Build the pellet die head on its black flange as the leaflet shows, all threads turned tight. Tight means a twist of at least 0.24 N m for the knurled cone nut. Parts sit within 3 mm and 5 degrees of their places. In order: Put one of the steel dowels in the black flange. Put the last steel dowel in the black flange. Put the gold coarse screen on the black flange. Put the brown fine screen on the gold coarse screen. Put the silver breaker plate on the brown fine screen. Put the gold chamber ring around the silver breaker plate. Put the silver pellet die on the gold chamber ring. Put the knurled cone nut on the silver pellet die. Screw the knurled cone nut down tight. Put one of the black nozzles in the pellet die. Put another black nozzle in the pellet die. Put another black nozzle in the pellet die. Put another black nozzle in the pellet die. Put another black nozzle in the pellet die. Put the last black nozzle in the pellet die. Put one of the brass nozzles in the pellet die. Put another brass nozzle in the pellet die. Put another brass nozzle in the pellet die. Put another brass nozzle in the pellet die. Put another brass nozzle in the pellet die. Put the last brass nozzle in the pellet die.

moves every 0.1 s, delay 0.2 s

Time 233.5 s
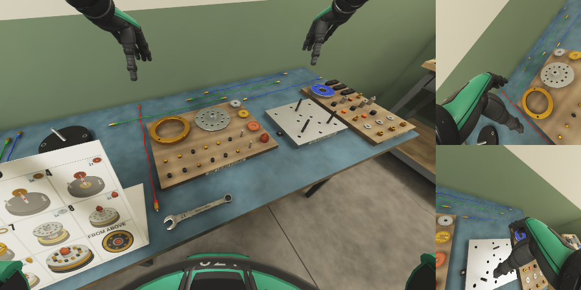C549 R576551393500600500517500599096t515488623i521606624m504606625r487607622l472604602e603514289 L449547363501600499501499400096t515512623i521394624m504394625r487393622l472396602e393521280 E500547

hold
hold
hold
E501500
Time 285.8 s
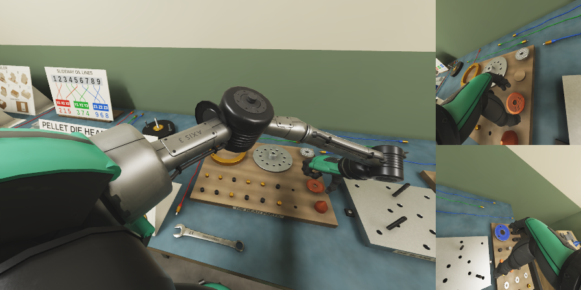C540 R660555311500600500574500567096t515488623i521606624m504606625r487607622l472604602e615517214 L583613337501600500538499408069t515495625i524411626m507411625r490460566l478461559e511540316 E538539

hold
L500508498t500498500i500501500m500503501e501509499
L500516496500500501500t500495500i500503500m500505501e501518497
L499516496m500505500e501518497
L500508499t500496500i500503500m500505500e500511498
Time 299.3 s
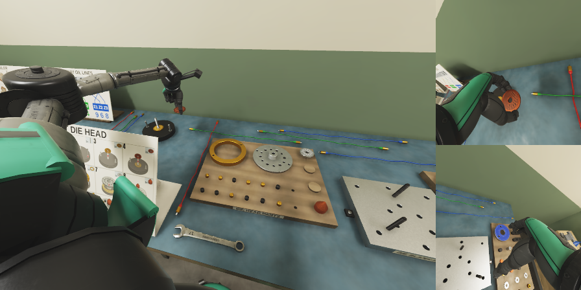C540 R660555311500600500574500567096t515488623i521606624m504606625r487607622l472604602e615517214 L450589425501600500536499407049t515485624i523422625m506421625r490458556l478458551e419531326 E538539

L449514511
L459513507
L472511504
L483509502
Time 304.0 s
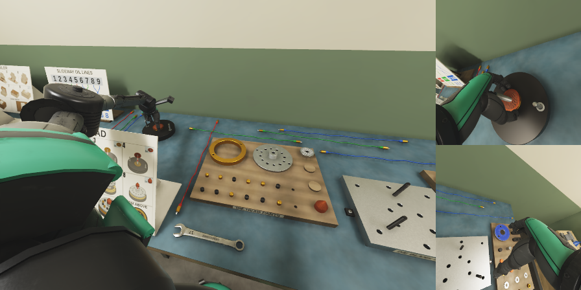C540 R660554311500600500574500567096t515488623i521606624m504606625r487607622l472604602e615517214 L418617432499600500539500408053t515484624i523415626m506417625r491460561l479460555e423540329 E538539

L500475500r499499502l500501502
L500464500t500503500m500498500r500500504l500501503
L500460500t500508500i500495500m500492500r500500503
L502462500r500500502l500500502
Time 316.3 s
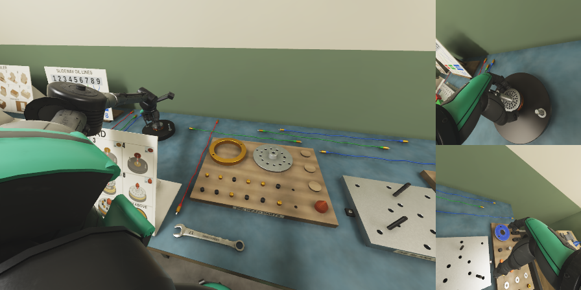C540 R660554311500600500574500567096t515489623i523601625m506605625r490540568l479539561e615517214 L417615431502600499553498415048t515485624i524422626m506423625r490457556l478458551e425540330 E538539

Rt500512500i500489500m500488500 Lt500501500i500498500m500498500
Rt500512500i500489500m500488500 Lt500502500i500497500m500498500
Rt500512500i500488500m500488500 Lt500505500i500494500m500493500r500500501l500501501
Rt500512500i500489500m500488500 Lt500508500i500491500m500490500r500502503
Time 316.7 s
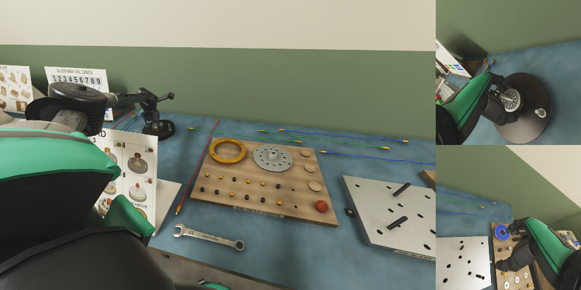C540 R660554311500600500574500567068t515504625i524585626m506589625r490540566l479539560e615517214 L417616431502600498553498415052t515488624i524420626m506421625r490458556l478458551e425540330 E538539

Rt500511500i500495500m500489500 Lm500492500r500501506l501502505
Ri500496500m500495500 Ll501501503
Rt500502500m500497500 Lr500500503l501501506
Rt500501500i500497500m500498500 Lr500500502
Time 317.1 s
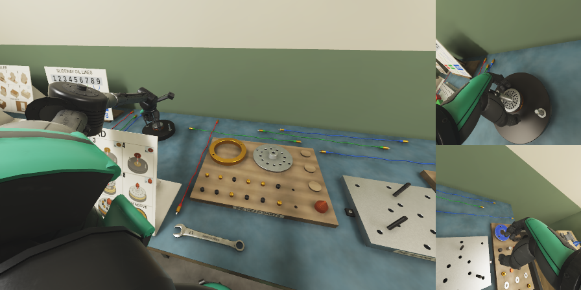C540 R660554311500600500574500567040t515519625i524574626m506574625r490540566l479539560e615517214 L417616431502600498553498415069t515495624i524411626m506411625r490460561l478460554e425540330 E538539

Rt500511498i499494499m500493498r500500498l500500498 Lr500500502l500501504
Rt500501500i500501500m500499500r501500500l501500500 Lr500500502
Ri500502500r500500501l500500501 L500499500r500500502
Rm500503501r500500501l500500501 L500494500r500500502
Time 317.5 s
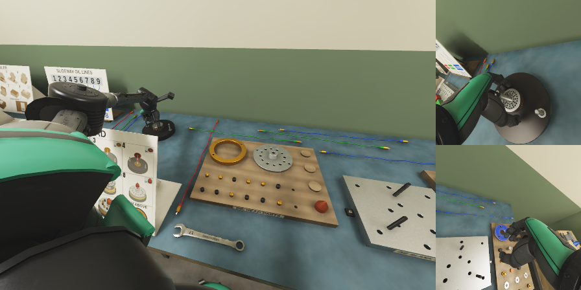C540 R660554311500600500574500567029t515525624i523569625m506569624r490540565l479539559e615517214 L417616431502600498553498415070t515496624i524410626m506411625r490460564l479461559e425540330 E538539

L500487500
L500475500
L500465500
L500460499
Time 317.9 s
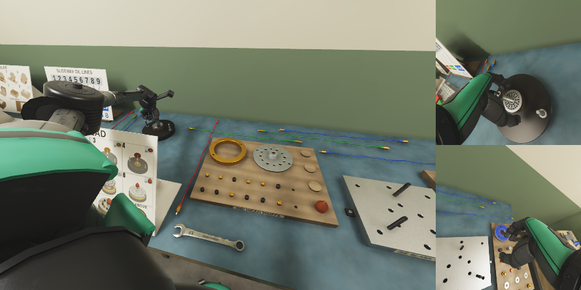C540 R660554311500600500574500567036t515521625i524572625m506572625r490540566l479539560e615517214 L417612431502600498553498415070t515496624i524410626m506411625r490460566l478461560e424539329 E538539

L500462499
L502472500
L507482500
L519488498500501500500e499493501
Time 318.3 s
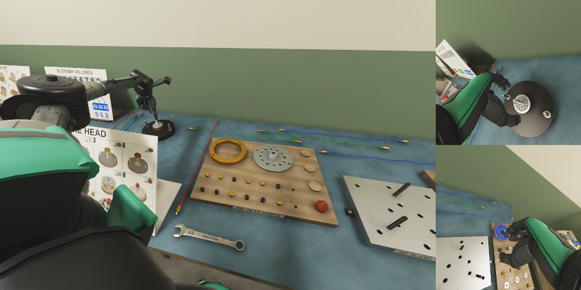C540 R660554311500600500574500567036t515521625i524572625m506572625r490540566l479539560e615517214 L417597431502600499553498415070t515496624i524410626m506411625r490460566l478461560e420535327 E538539

L531489496500502500500
L545488493500503500500
L556489491500504500500
L564489488500504500500
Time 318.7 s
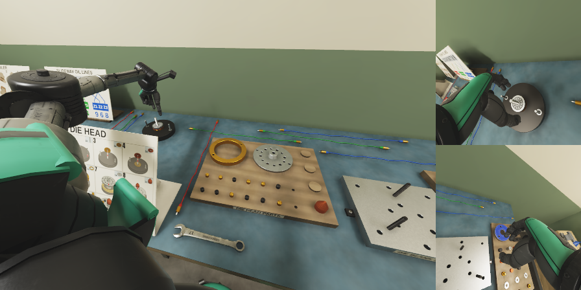C540 R660554311500600500574500567036t515521625i524572625m506572625r490540566l479539560e616517214 L426592430502600498552498414070t515496624i524410626m506411625r490460566l478461560e419532326 E538539

L566490486500504500500
Re500500500 L567491484500505500500e515491507
L567492483500505500500e518490509
L567492481500504500500e521490509
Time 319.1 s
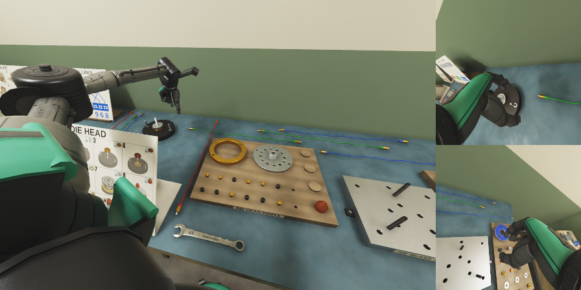C540 R660555311500600500574500567036t515521625i524572625m506572625r490540566l479539560e615517214 L452588425501600499547498412070t515496624i524410626m506411625r490460566l478461560e422530328 E538539

L567493480500504500500e524490509
L566493479500505500500
L565494478500505500500
L565494476500504500500
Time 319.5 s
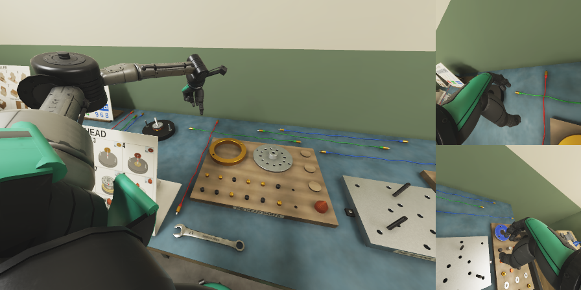C540 R660554311500600500574500567036t515521625i524572625m506572625r490540566l479539560e615517214 L479585418501600499541499409070t515496624i524410626m506411625r490460566l478461560e430526332 E538539

L565494475500504500500e535493508
L564494474500505500500e538492507
L564494474500505500500e541492505
L563494472500504500500e542495503
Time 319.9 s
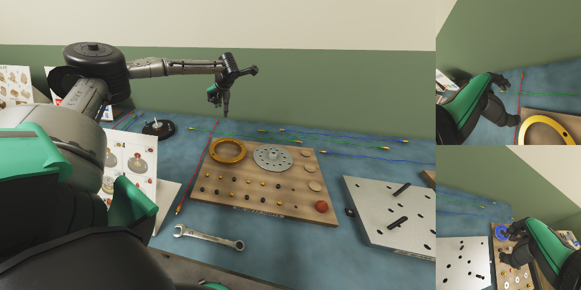C540 R660554311500600500574500567036t515521625i524572625m506572625r490540566l479539560e615517214 L506582408500600500535500407070t515496624i524410626m506411625r490460566l478461560e443524335 E538539

L563494471500504500500e543495500
L562495470500505499500e543496498
L562494469500505499500e545496495
L559495468500504500500e545499492
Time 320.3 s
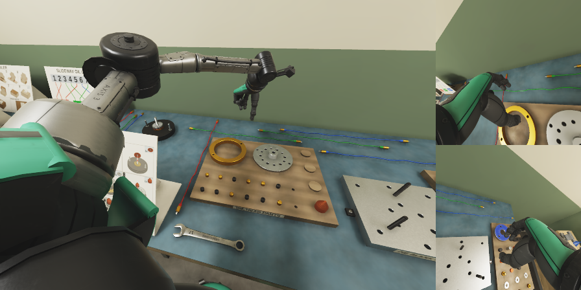C540 R659554311500600500574500567036t515521625i524572625m506572625r490540566l479539560e615517214 L532580397500600500529500404070t515496624i524410626m506411625r490460566l478461560e460521337 E538539

L556495468500504500500e544498489
L547497472500503500500
L538496477501503500500
L526497483
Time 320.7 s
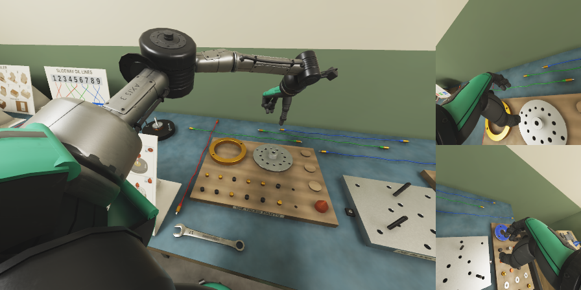C540 R659554311500600500574500567036t515521625i524572625m506572625r490540566l479539560e615517214 L553578386500600500524500403070t515496624i524410626m506411625r490460566l478461560e479520334 E538539

L517498488
L508499494500501499500
hold
hold
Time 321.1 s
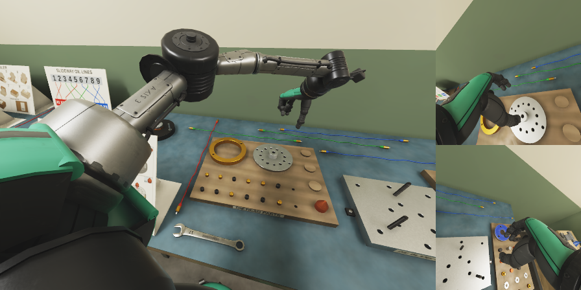C540 R659554311500600500574500567036t515521625i524572625m506572625r490540566l479539560e615517214 L566577378500600500522500402070t515496624i524410626m506411625r490460566l478461560e489520330 E538539

hold
hold
B500499502
B500497510
B500494521
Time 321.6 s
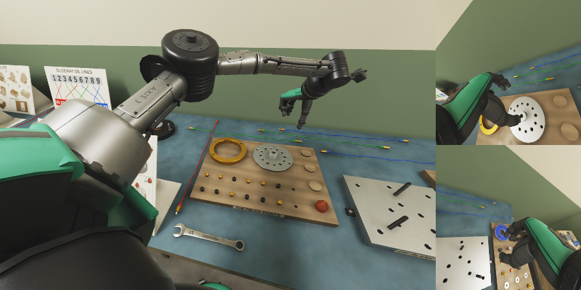C540 R659554311500600500574500567036t515521625i524572625m506572625r490540566l479539560e615517214 L566577378500600500521500402070t515496624i524410626m506411625r490460566l478461560e489520330 E538539

B500492533
B500489543
B501486553
B501484561
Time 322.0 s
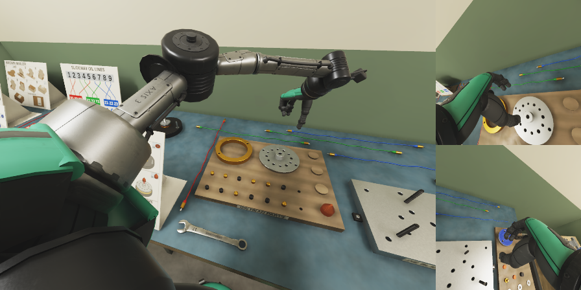C540 R659554311500600500574500567036t515521625i524572625m506572625r490540566l479539560e615517212 L566577378500600500521500402070t515496624i524410626m506411625r490460566l478461560e490520331 E538539

B501482569
B501481575
B501479580
B501479583
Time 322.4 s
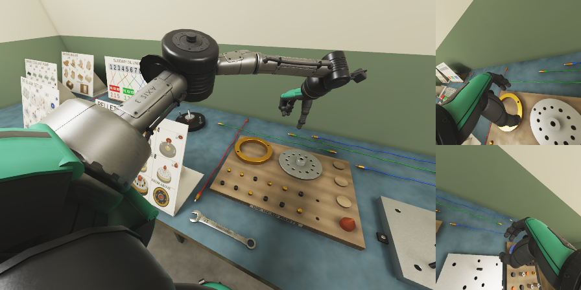C540 R659554311500600500574500567036t515521625i524572625m506572625r490540566l479539560e614517211 L566577378500600500521500402070t515496624i524410626m506411625r490460566l478461560e491520331 E538539

B501478585
B501478585
B501479583
B501480579
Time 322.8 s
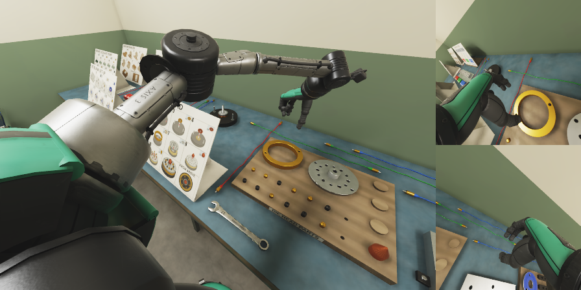C540 R659554311500600500574500567036t515521625i524572625m506572625r490540566l479539560e614517211 L566577378500600500521500402070t515496624i524410626m506411625r490460566l478461560e491520331 E538539

B501481574
B501482567
B501484560
B501487551
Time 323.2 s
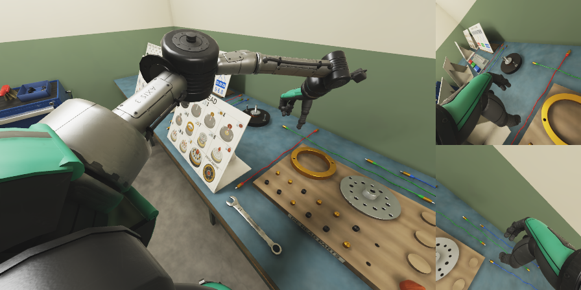C540 R659554311500600500574500567036t515521625i524572625m506572625r490540566l479539560e614517211 L566577378500600500521500402070t515496624i524410626m506411625r490460566l478461560e490520331 E538539

B500490541
B500493530
B500495519
hold
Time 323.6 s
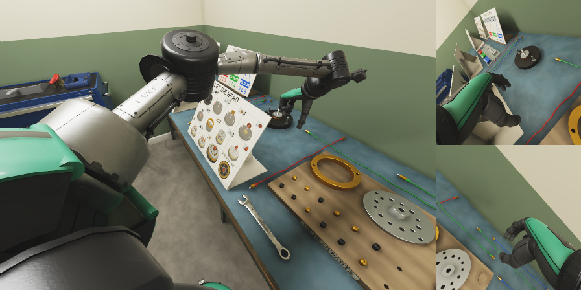C540 R659554311500600500574500567036t515521625i524572625m506572625r490540566l479539560e615517213 L566577378500600500521500402070t515496624i524410626m506411625r490460566l478461560e489520331 E538539

hold
hold
hold
hold
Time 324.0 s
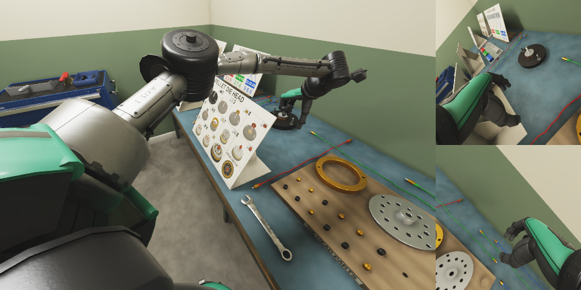C540 R659554311500600500574500567036t515521625i524572625m506572625r490540566l479539560e615517214 L566577378500600500521500402070t515496624i524410626m506411625r490460566l478461560e489520330 E538539

E491499
E466498
E432496
E399494
E378493
E374493
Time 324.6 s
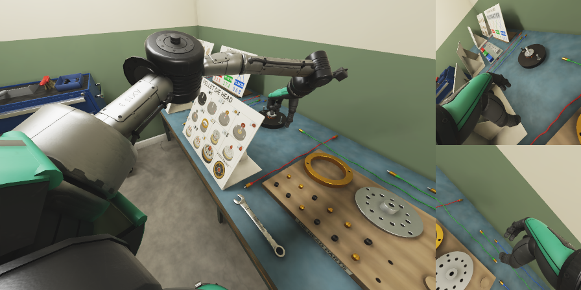C540 R650554326500600500567500575036t515521625i524572625m506572625r490540566l479539560e616517225 L551577383500600500531500405070t515496624i524410626m506411625r490460566l478461560e478520328 E532538

E390494
E422496
hold
hold
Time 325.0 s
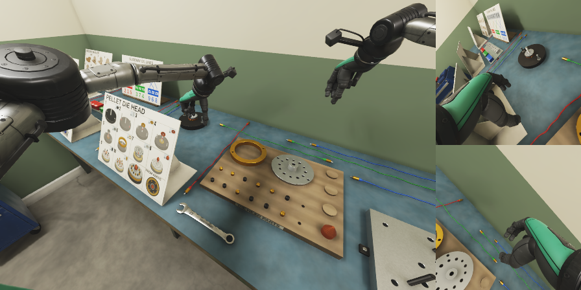C539 R587554385500600500523500597036t515521625i524572625m506572625r490540566l479539560e605517280 L472577388500600500572500431070t515496624i524410626m506411625r490460566l478461560e435521305 E504537

hold
hold
hold
hold
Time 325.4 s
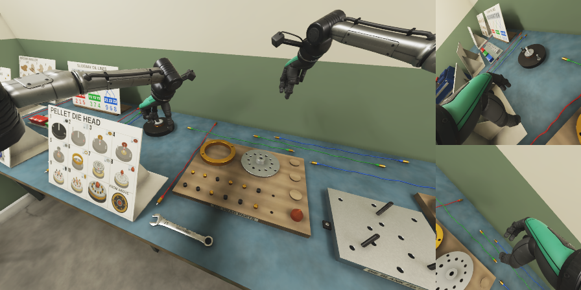C539 R563555396500600500509500600036t515521625i524572625m506572625r490540566l479539560e597517294 L449578381500600500582500442070t515496624i524410626m506411625r490460566l478461560e424521294 E495536

L501500500t500499500m500501500
R496502498500498501500 L505501500501500499500t500493500i500505500m500506500
R491506496500495503500 L510502500503501498500t500488500i500510500m500512500
R484514494500490505500 L518507502506501496500t500488500i500511500m500512500
R477522492500486506500 L526513504508501494500t500489500i500511500m500511500
R469532489499481508500 L535521508511502491500t500497500i500505500m500505500
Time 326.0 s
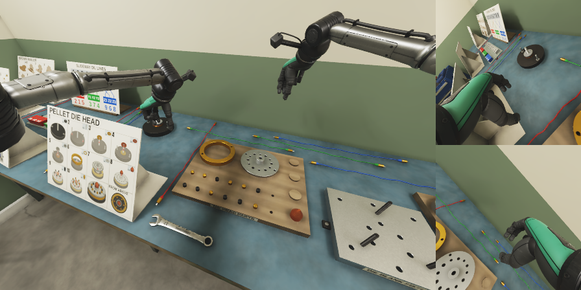C539 R562555395499600500507500600036t515521625i524572625m506572625r490540566l479539560e597518294 L450578382501600501582500443063t515492624i524413626m506414625r490460566l478461560e425521294 E495536

R463540487499478511500 L541526512513503489500t500498500i500505500m500504500e509513505
R460546486498476512500 L543532516514503488500t500501500i500502500m500501500
R457548486496475512500 L543534519515503488500t500496499i499504499m500503499r500500499l501500499
R456550486495474512500e486530512 L540537522515503488500t499499500i500501500m500501500r499500500l501500500
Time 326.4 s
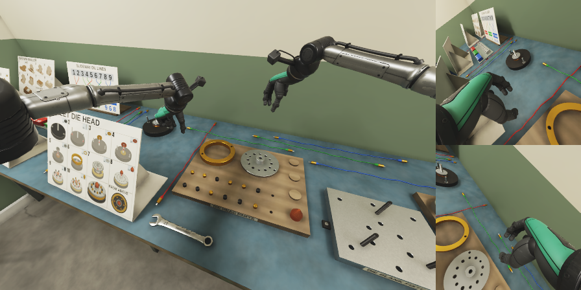C539 R549567391488599497481500598036t515521625i524572625m506572625r490540566l479539560e600525294 L464586386512598516580500440041t515482624i524425626m506427625r490460566l478461560e427525296 E495536

R456551487495474511500 L536537523514502489500t500497500i500503500m500502500r499500500
R458551487494476510500 L528534521511502491500t500491499i500505499m500504499r500500498l500499498
R461550488494478509500 L521528518509502493500t500499500i500499500m500499500r501500500l500499500
R468544490494482507500 L511521512506501495500i500498500l500500501
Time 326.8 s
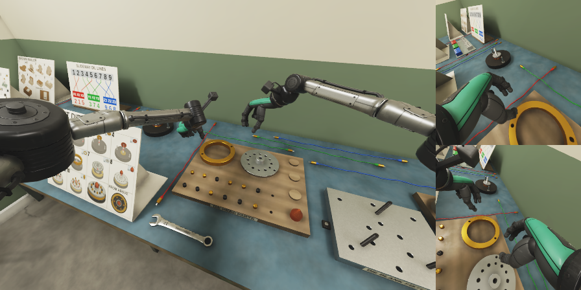C539 R533585385476596486451501587036t515521625i524572625m506572625r490540566l479539560e595537298 L479598394526591532578500438036t515480624i524428625m506429625r490460566l479461559e435536298 E495536

R475536492496486505500 L505516506503500497500
R484526494497491503500 L501508502
R491519497499495502500
R497509499 L500499500
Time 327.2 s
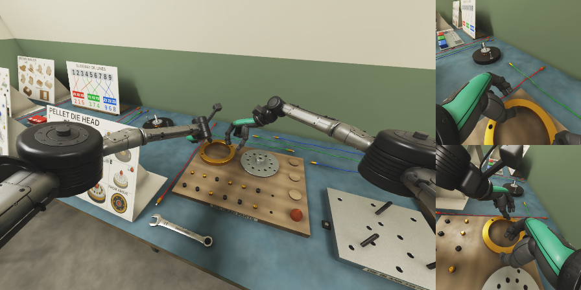C539 R517605380472591469427500568036t515521625i524572625m506572625r490540566l479539560e581550303 L487609400535584541577499436035t515478624i524428625m506428625r491460566l479461560e442545298 E495536

hold
R501499500
hold
hold
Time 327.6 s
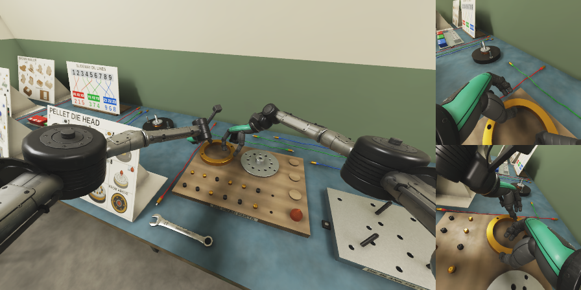C539 R515610379471590467424499565036t515521625i524572625m506572625r490540566l479539560e576554304 L487610401535584541577499436035t515478624i524428625m506428625r491460566l479461560e443545298 E495536

hold
hold
L499500500
hold
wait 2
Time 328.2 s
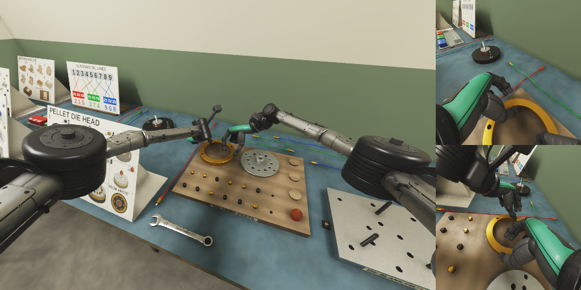C539 R515610379471590467424499565036t515521625i524572625m506572625r490540566l479539560e577553304 L487610401535584541577499436035t515478624i524428625m506428625r491460566l479461560e443546298 E495536

R502507497499500500500 L499504500500500501500
R503514495498500500500 L499509500
R503517496 L500513499e507504501
R501515499 L500513500
R500512500 L499511500
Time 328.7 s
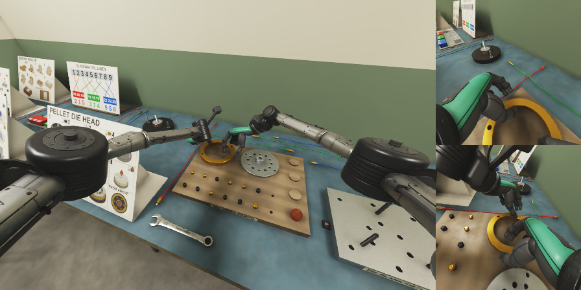C539 R516613378471590466424500565036t515521625i524572625m506572625r490540566l479539560e577555304 L487612401534584541577500436035t515478624i524428625m506428625r491460566l479461560e443547298 E495536

R499510500 L499511499
R499506500
hold
R501500500 L501501500
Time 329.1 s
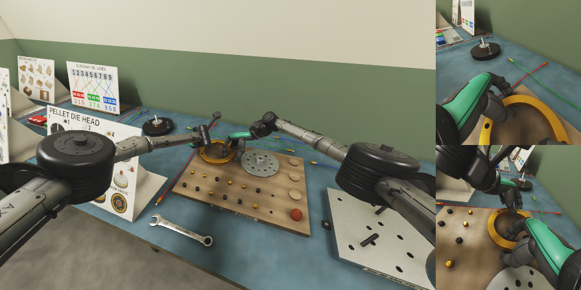C539 R516618378471589465424501565036t515521625i524572625m506572625r490540566l479539560e575557303 L486617401534584541577500436035t515478624i524428625m506428625r491460566l479461560e445549298 E495536

hold
hold
Rt500504500i500497500m500497500 Lt500497500i500502500m500502500
Rt500506500i500495500m500495500 Lt500495500i500505500m500504500
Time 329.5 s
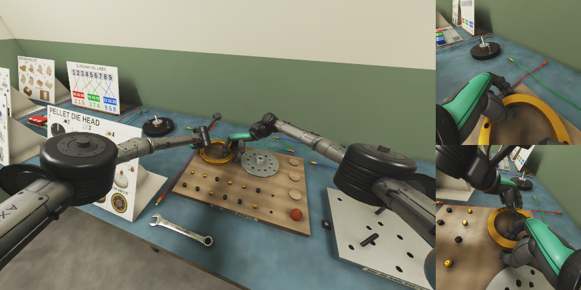C539 R516619378471589466424501565036t515521625i524572625m506572625r490540566l479539560e574558304 L487618401534584542577500436035t515478624i524428625m506428625r491460566l479461560e446549298 E495536

Rt500506500i500495500m500495500
Rt500505500i500495500m500495500 Lt500496500i500505500m500504500
Rt500505500i500495500m500495500 Lt500497500i500505500m500504500
Rt500505500i500497500m500495500 Lt500497500i500505500m500504500
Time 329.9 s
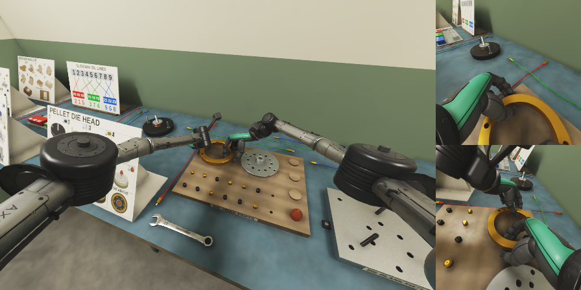C539 R516619378471589466424501565027t515526625i524568625m506568625r490540566l479539560e574558303 L487618401534584542577500436028t515474624i524432625m507430625r491460566l479461560e446549298 E495536

Rt500505500i500500499m500500499 Lt500497500i500505500m499504500
Rt500505500i500501500 Lt500496500i500505500m499504500
Rt500501500i500499500m500498500 Li500505500m500504500
Rt501515495i499490498m500489497r500500498l500500499 Lt500501500i499500500m500504501
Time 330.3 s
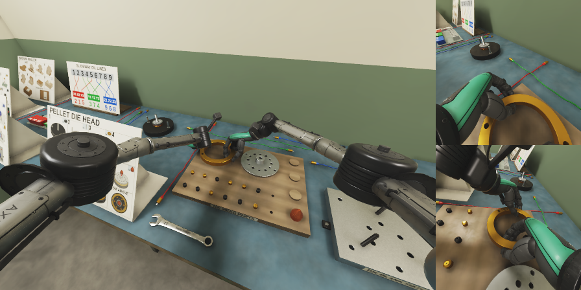C539 R516619378471589466424500565018t516532625i524565626m506565626r490540566l479539560e574557303 L487618401534584542577500436020t515471624i524438625m507434625r491460566l479461560e446549298 E495536

Rt503530485i497481493m499481492r500500497l501500497 Li499500499m500504500
Rt505541476i496476490m499476488r500500497 Lm500505500
Rt505540477m499478488r500500497l501501497 Lm500505500
Rm501478489r500500497 Lt500492498i500504499m499503499l500500499
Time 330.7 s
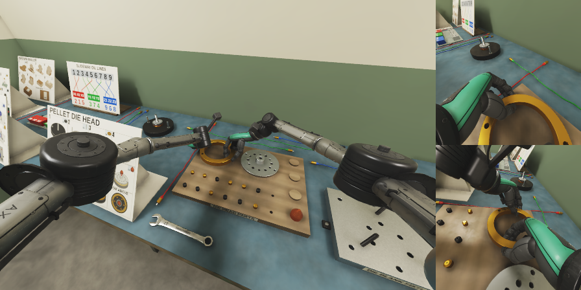C539 R516619378471589466424501565014t516535624i524564625m506564625r490540565l479539559e574558303 L487617401534584542577500436018t515471624i524438626m507438625r491460566l479461560e446549298 E495536

Ri500478491r500500497l500500498 Lt502475491i498512496m499511494r499500498l500500498
Rr500500497l500500498 Lt505461482i497519492m498518490r500500497l501500497
Lt506459478i496521491m499520489r500500497
Rr500501497l500501498 Li497521490r500500497l501499497
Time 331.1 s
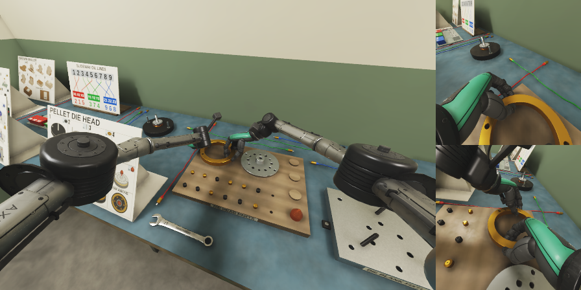C539 R516619378471589466424500565013t514535624i521564625m506563625r490540561l479540556e574558304 L487617401534584542577500436015t515470624i524439625m507439625r491460566l479461560e446549298 E495536

Lt508460478i498522490r500500497
L499502498499499500500t509459478r500500497l500500498
Rr499501499l500501498 Li492520491r500500497l500500498
L500502499
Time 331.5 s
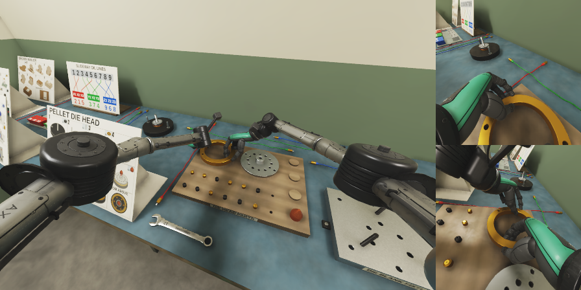C539 R516619378471589466424501565013t515535624i523563625m507563625r490541558l479540553e574558303 L487617401534584542577501436011t513468624i528442624m500442623r490460561l479460556e446549298 E495536

Lt508458477m505519490r500499497l500499498
Rr500501499 Li494521490l500499498
hold
Lt506459478i496523490m500518491r499499499l500499499
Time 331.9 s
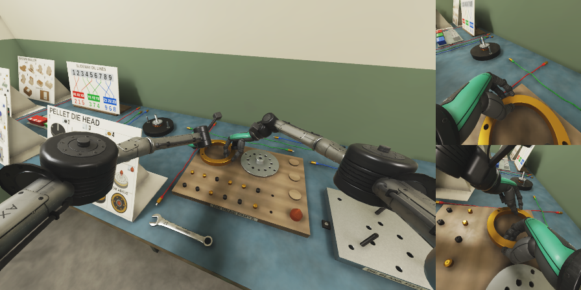C539 R516619378471589466424501565013t515535624i523563625m507563625r490541557l478541551e574558304 L487617401534584542577501437012t512468624i525441625m500441624r490460559l479460554e446549298 E495536

hold
R500498500 L501499500
R500496500 L501498500i500521490m496517492r500498499
R500493500e503494501 L501495500
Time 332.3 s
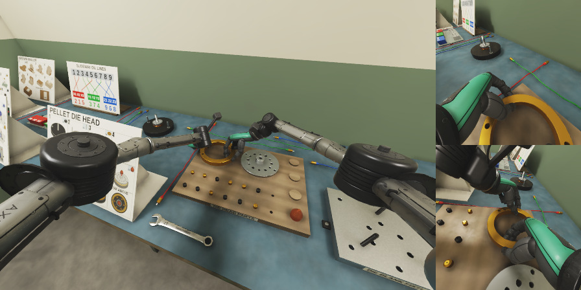C539 R516619378471589466424501565013t515535624i523563625m507563625r490542556l478541551e574558303 L486618401534585541577500437012t515468624i520441625m509441624r490459556l478459552e446549298 E495536

R499490500e504492501 L500491500
R500487499 L500488500
R499485498500500500500 L500485499
R500487498 L500487498
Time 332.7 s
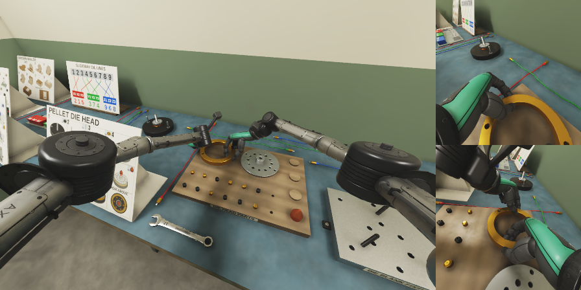C539 R516618377471589465424501565013t515535624i523563625m507563625r490542556l478541551e575556303 L487617401534585541577500437012t514468624i519441625m508440625r490457556l478458551e445548297 E495536

R500489499 L499489498
hold
hold
L500497498
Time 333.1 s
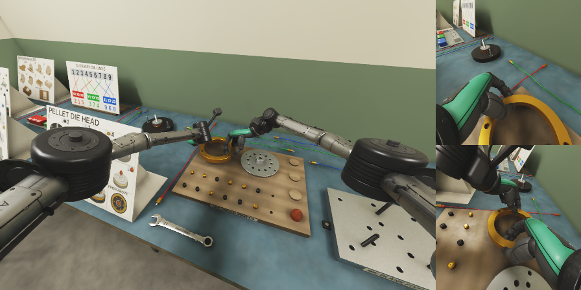C539 R516614377472589465424501565013t515535624i523563625m507563625r490542556l478541551e577554303 L487613401534585541577500437012t514468624i519441625m508440625r490457556l478458551e444546298 E495536

hold
R500496498
R500495497
R500495497
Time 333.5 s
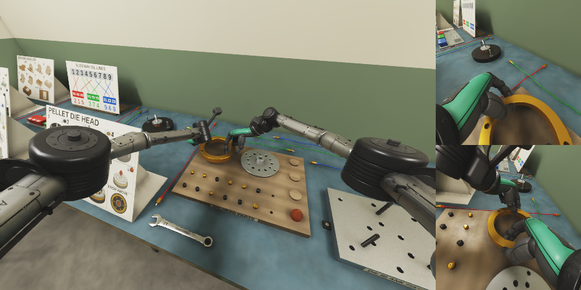C539 R516614377472589465424501565013t515535624i523563625m507563625r490542556l478541551e577554303 L487613401534585541577500437012t514468624i519441625m508440625r490457556l478458551e444546298 E495536

hold
Lt506459478i501522489m497518491l500500499
hold
hold
